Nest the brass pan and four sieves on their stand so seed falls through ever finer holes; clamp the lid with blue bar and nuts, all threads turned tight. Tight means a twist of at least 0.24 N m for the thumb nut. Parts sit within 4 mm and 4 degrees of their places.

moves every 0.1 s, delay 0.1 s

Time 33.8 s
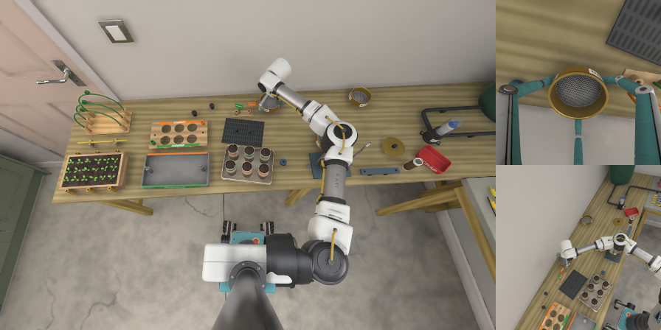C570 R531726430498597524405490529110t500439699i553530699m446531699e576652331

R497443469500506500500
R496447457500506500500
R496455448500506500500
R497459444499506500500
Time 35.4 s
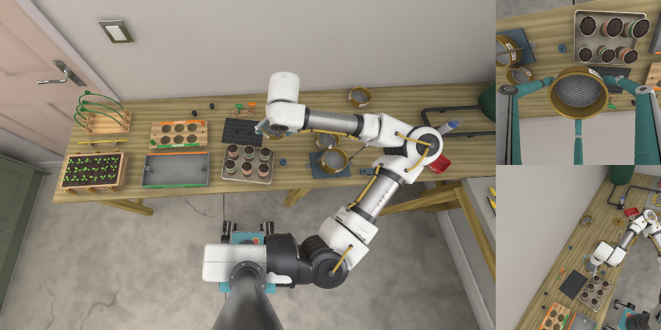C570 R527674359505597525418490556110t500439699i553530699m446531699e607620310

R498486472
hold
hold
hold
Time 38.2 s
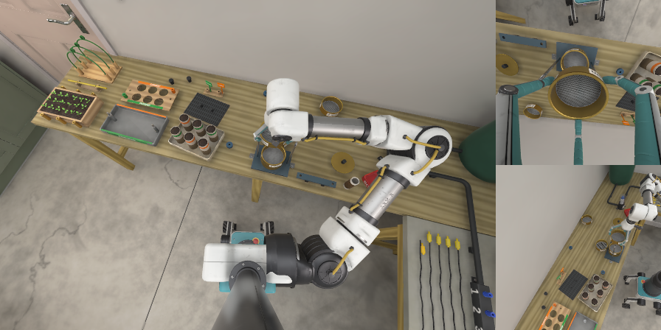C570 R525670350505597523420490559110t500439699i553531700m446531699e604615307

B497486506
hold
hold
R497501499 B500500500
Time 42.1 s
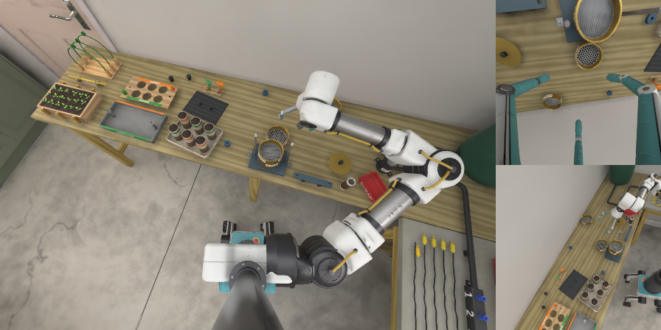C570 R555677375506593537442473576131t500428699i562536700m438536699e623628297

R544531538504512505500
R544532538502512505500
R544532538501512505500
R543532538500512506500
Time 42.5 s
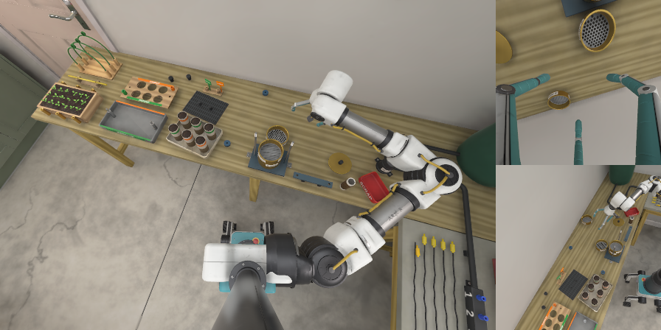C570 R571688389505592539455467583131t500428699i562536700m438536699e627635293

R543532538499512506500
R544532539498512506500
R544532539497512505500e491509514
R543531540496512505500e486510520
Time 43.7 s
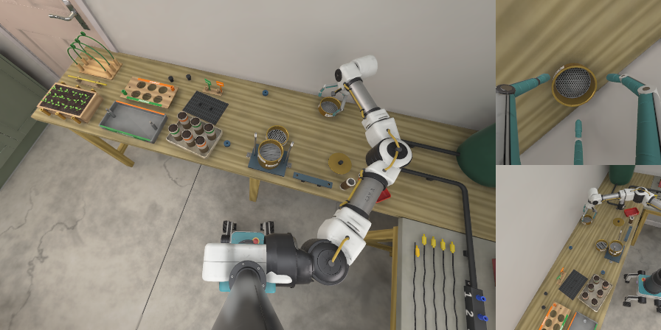C570 R612719424501597524496476597131t500428699i562536700m438536699e610648313

hold
R499498499
hold
hold
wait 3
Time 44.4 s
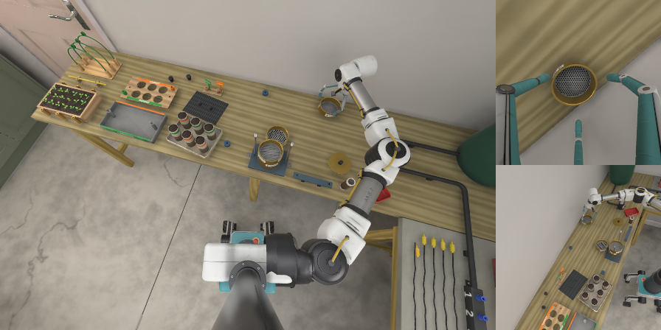C570 R612719425502597524497476597131t500428699i562536700m438536699e609648314

R499497497
hold
hold
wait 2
R498510499
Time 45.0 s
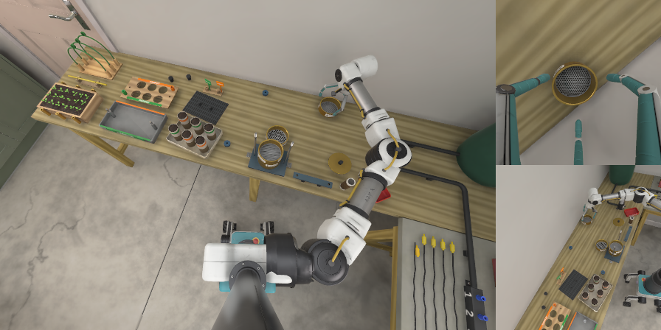C570 R612719425502597524497476597131t500428699i562536700m438536699e610648314

R498522499
R499531499
R499529499
R499519498
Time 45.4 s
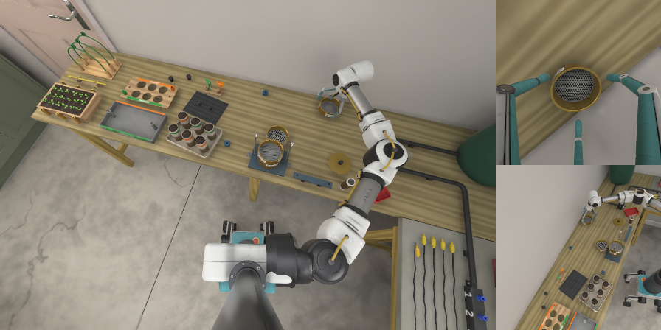C570 R612727425502597524497476597131t500428699i562536700m438536699e609651314

hold
hold
hold
Rt500504500i498499500m502498500
Rt500509500i493496500m507495500
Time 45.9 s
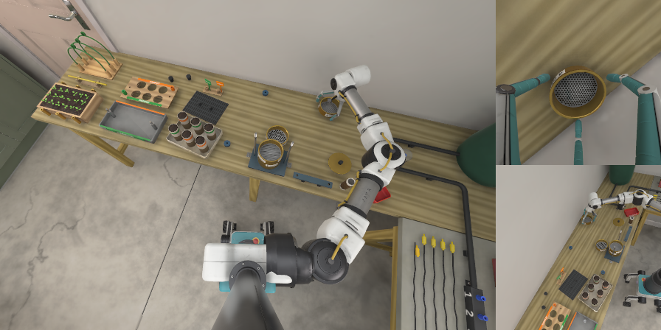C570 R612730425502597524497476597131t500428699i562536700m438536699e609654314

Rt500513500i490494500m510494500
Rt500512500i490494500m511494500
Rt500501500i496497500m501500500
Rt500504500i495497500m505497500
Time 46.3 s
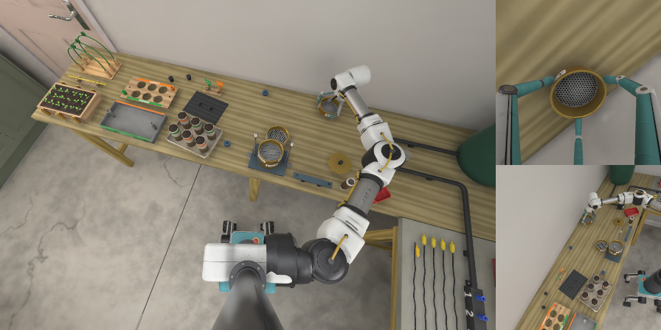C570 R612730425502597524497476597112t500439699i554531699m445532699e609654314

Rt500510500i488493500m512492500
Rt500516500i482490500m520488500
R498496498t500516500i480489500m520488500
R497483497500499500500
R494468494500498500500i481489499e503485498
R484454485500495500500e512478490
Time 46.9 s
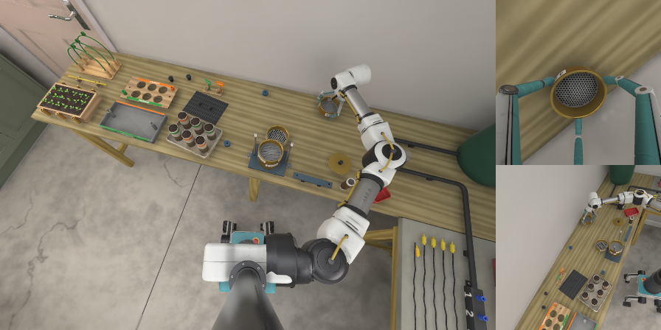C570 R612728424502597524496476597110t500441699i553531700m446532699e609653314

R473449475499493500500
R463449466499491500500
R458452462499491500500
R456457460499491500500
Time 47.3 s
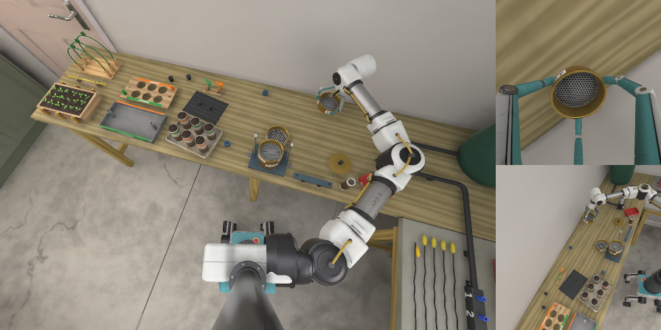C570 R603711416500597524488476596110t500441699i553531700m446531699e616645308

R455460459499491500500
R454461459499491500500e513486483
R453463458499491500500e510486485
R452463458499491500500e507485488
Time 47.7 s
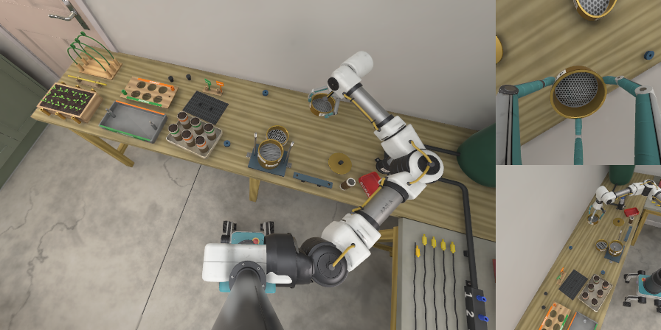C570 R587698403498597524478476595110t500441699i553531700m446531699e622640301

R452465458499491501500e506486489
R452465457499491501500
R452466457499491501500
R452467457500491500500
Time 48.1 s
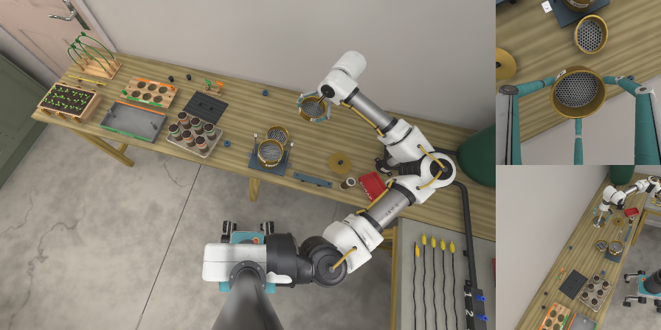C570 R571686389495597523468477592110t500441699i553531700m446531699e624635297

R452468457500491500500
R451468456499491500500
R451469456499491501500e494481500
R450470455499491501500i480490499
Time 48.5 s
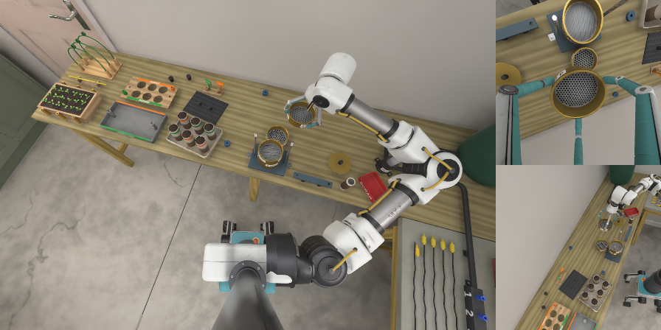C570 R554675374493597523458476588110t500441699i553531700m446531699e624630297

R450473455500491501500
R449476454500490500500
R450482455500491500500
R457495462500492500500
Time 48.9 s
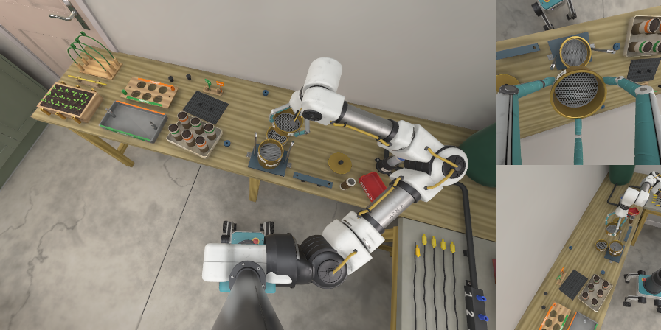C570 R537666359490597522449476582110t500441699i552531700m446531699e620623298

R468507471500494501500
R482510483499496501500
R492506492
hold
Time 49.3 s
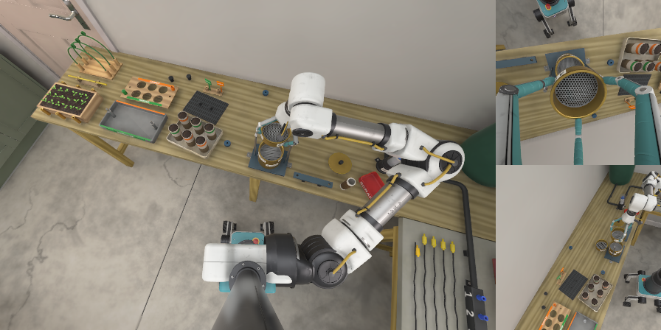C570 R527668350488597521443476579110t500441699i552531700m446531699e617620300

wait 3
Ri481489499m521489499
hold
R499499499
hold
hold
R499512498
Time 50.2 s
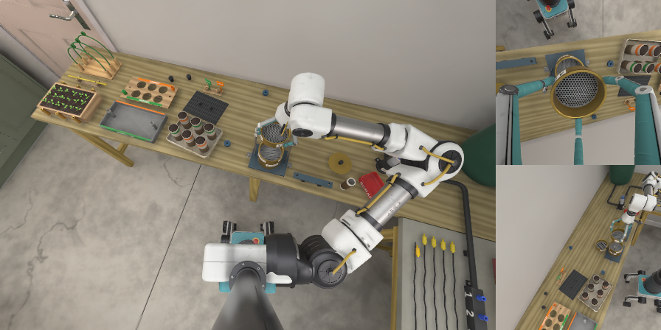C570 R527668349488597520443476579110t500441699i553531700m446532699e617621301

R499526498e508512497
R500543498
R500552498
R499557498
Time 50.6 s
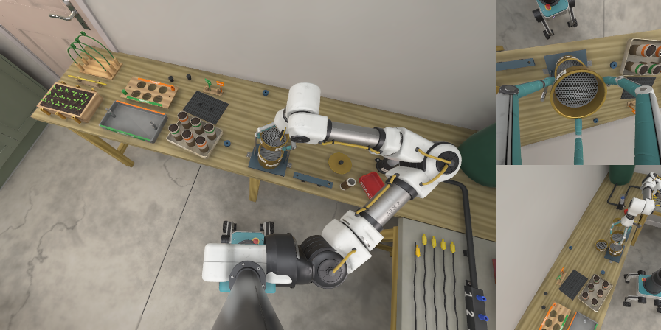C570 R527678349488597520443476579110t500441699i553531700m446532699e618623301

R499556498501500500500
R499548499
R499538498e505519499
R498525499
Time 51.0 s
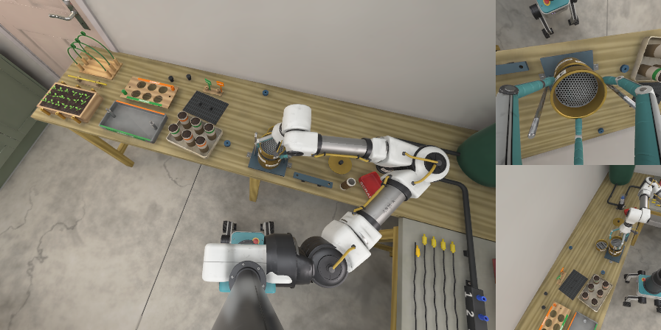C570 R527697349488597521443476579110t500441699i553531700m446532699e621634302

R499516499
R499508499
hold
hold
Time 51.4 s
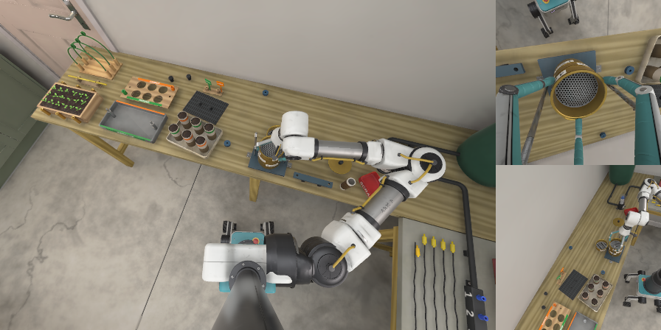C570 R527703349488597521443476579110t500441699i553531700m446532699e621637302

hold
Rt500511500i485492500m515491500
R499499499t500503500i495497500m505497500
Rt500499500i501500500m499500500
R499497499t500499500i501500500m499500500
R499485499t500498500i501501500m499501500
R498470499t500498500i502501500m498501500
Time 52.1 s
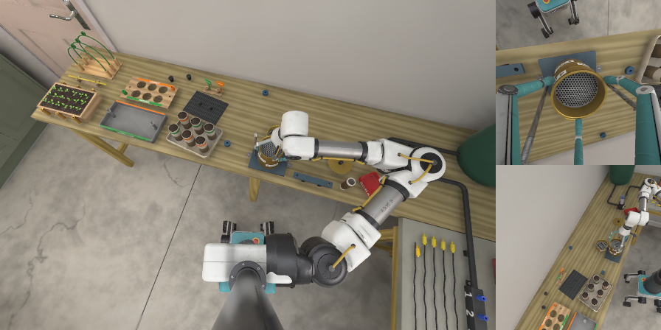C570 R527703349488597521443476579114t500439699i555532700m444533699e621637302

R498452499t500493500i505503500m495503500
R498442499t500489500i508504500m492504500e497473495
R499436502499499499500i506503500m495502500e493467496
R501436506498498497500t500496500i503501500
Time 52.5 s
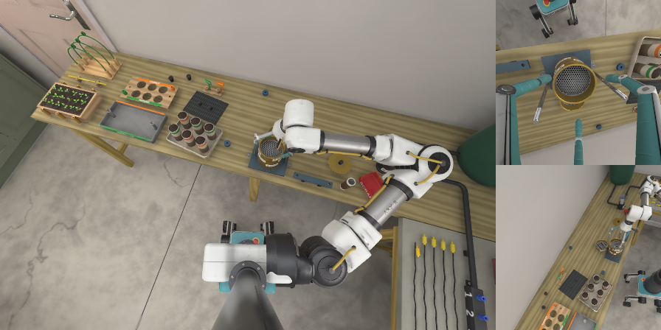C570 R527687349488597521443476579130t500429699i561536700m438537699e620631301

R504443519498497497500
R509455533498497497500
R514478546498497497500
R517502551498497496500
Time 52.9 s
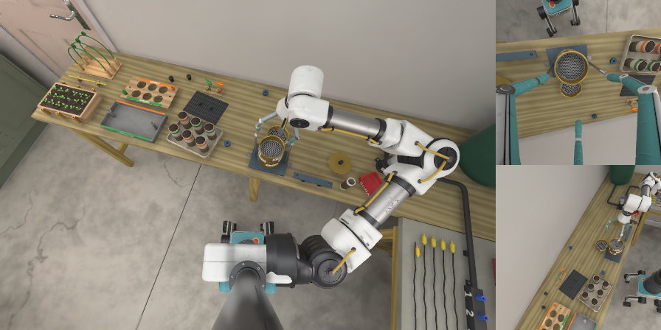C570 R530669357490598519440479577133t500427699i562536700m437537699e616621303

R516526549498497496500
R514541542499497496500e495521513
R510552532499497497500e497523511
R508557523499497497500
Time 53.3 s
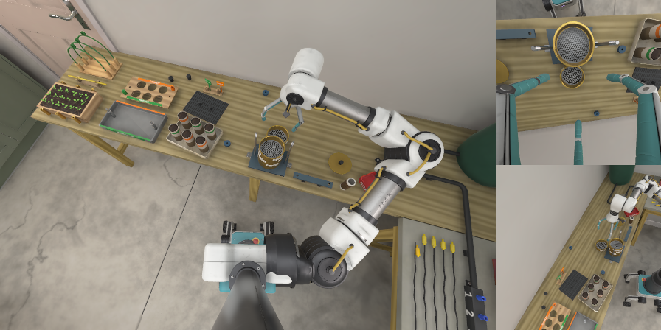C570 R536678373494599515436484576133t500427699i562536700m437537699e612625308

R505561516499497497500
R503563511499497497500
R501563507499497497500e499528507
R500562504498498497500e499526506
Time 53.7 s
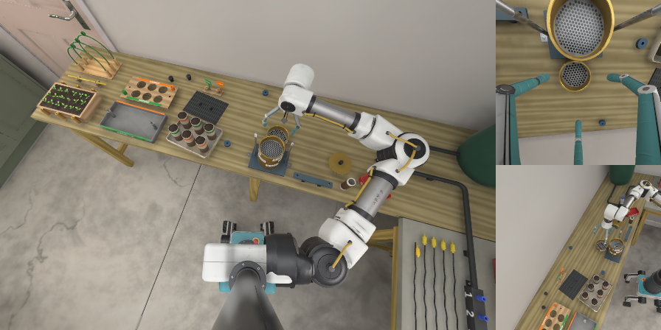C570 R538699379496599513433488573133t500427699i562536700m437537699e611634311

R499554503499498497500e497522506
R499545501499498498500
R499526500
R499512498
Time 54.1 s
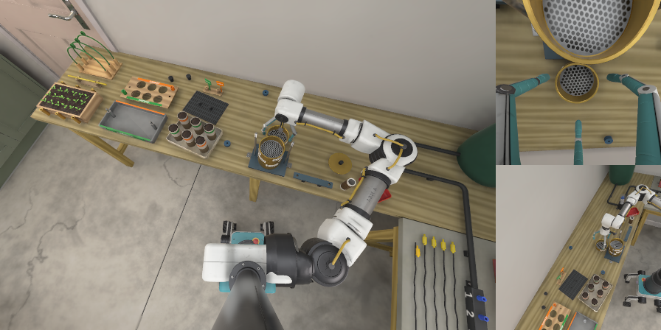C570 R538718380499599510431492572133t500427699i562536700m437537699e610642313

hold
hold
hold
R499510499
R499522499
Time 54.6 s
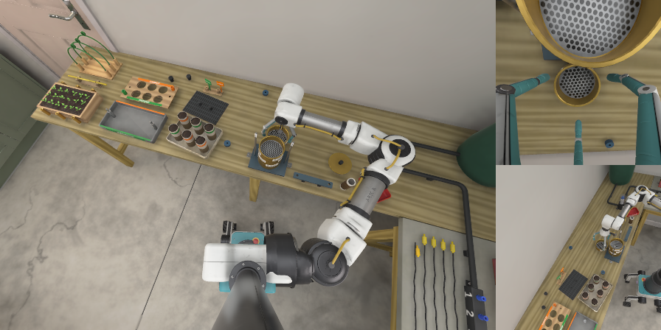C570 R538720380499599511431492572133t500427699i562536700m437537699e610644314

R499530499
R499528500
R499519499
hold
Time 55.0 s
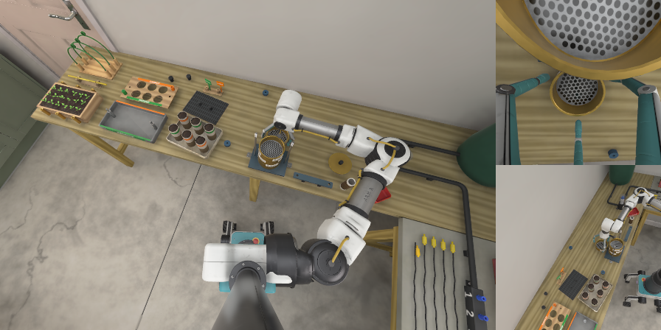C570 R538729380499599510431492572133t500427699i562536700m437537699e610648314

hold
hold
Rt500504500i498499500m503498500
Rt500509500i493496500m507496500
Rt500513500i490494500m511494500
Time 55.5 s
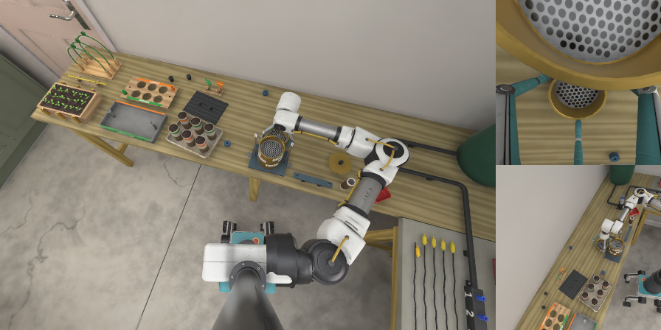C570 R538731380499599511431492572131t500428699i562536700m438536699e610649314

Rt500513500i490494500m511494500
Rt500501500i500499500m501499500
Rt500504500i495497500m506495500
Rt500510500i487492500m514490500
Rt500515500i482490500m519488500
R499496499
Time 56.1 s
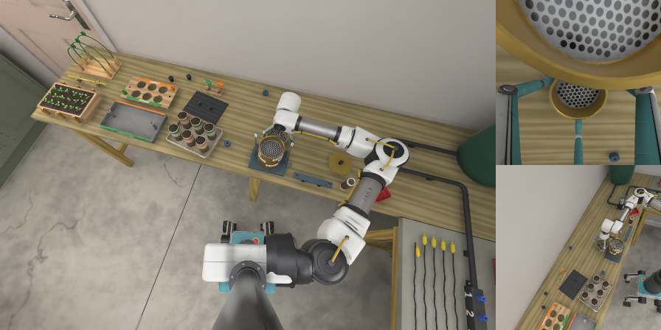C570 R538731380499599510431492572109t500439699i553530700m447531699e610649314

R499484499
R499469499e500483499
R499451499
R499440498
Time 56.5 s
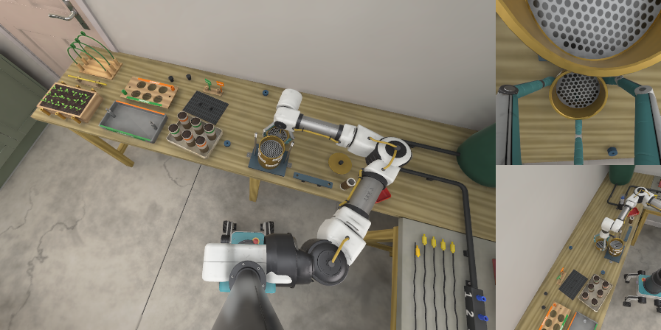C570 R538725380499599511431492572109t500440699i552530700m447531699e610647314

R498433498
R498432498500499499500
R497431495500498499500e496469497
R495432490500496499500e497469495
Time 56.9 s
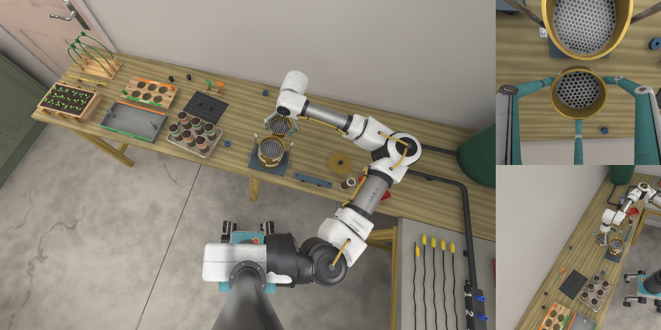C570 R538703380499599511430492571109t500440699i552530700m447531699e609638313

R492435482499496500500e498469493
R489439474499495500500
R486445464499495500500m517487500
R483452456500495500500
